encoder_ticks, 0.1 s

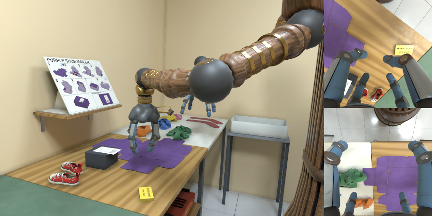R joints 59 75 -95 126 75 -94 22, 541 -224 237, 0 0 -100, 71 71 0, 195, tips 0 -110 179, 109 0 179, 0 109 179, -109 0 179. L joints 61 68 -95 106 68 -91 32, 637 313 156, 0 0 -100, -97 23 0, 62, tips 0 31 182, 50 -2 185, 0 -51 184, -51 -1 184. Torso joints 401. Base. Camera 206 1184 471, 37 -91 -16, -92 -38 3
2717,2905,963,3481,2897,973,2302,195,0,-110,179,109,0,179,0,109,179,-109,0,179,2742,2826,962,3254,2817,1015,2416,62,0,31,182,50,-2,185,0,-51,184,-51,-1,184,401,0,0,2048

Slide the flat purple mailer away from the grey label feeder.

2717,2904,963,3481,2897,974,2302,195,0,-110,179,109,0,179,0,109,179,-109,0,179,2742,2826,962,3254,2817,1015,2416,0,0,-29,159,34,-5,190,-1,-34,189,-34,-4,189,401,0,0,2048
